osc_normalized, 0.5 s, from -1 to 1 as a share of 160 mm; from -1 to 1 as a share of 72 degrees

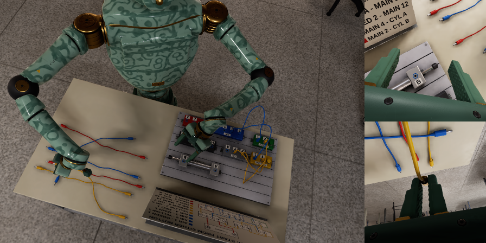R 434 -467 955, -24 -52 -82, 90 -43 1, 10. L 508 31 1037, 21 -54 -81, -93 -37 0, 72. Base. Camera 830 -144 2083, -39 17 -90, 23 97 9

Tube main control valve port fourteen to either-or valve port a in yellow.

[-0.109, 0.796, 0.363, 0.122, -0.081, -0.173, 1.00, 0.000, 0.000, 0.000, 0.000, 0.000, 0.000, -0.31, 0.000, 0.000, 0.000]
